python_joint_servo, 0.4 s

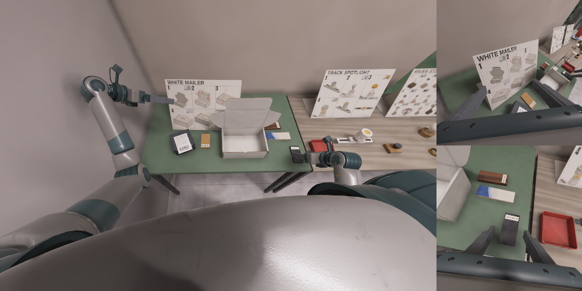R joints -25 21 33 120 -143 74 -11, 377 -527 61, 52 -4 -85, -9 -100 0, 81. L joints 32 4 10 99 47 -104 157, 692 156 278, 37 -68 -63, -66 -67 33, 128. Torso joints 857. Base. Camera 118 -13 784, 48 -9 -87, -18 -98 0
right.servo_j([-0.445, 0.362, 0.571, 2.087, -2.493, 1.283, -0.187])
right.gripper.move(0.081)
left.servo_j([0.559, 0.067, 0.178, 1.723, 0.827, -1.823, 2.733])
left.gripper.move(0.128)
torso.move(0.857)
base.move(0.000, 0.000, 0.000)

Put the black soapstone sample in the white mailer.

right.servo_j([-0.360, 0.307, 0.520, 1.968, -2.613, 1.222, -0.168])
